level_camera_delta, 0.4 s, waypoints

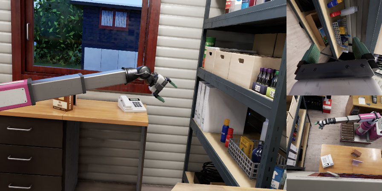R 163 270 1355, 82 54 18, 56 -83 -6, 94. Camera 516, 2 22 98, 100 -9 0

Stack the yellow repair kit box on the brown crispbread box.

R598543465543529514500
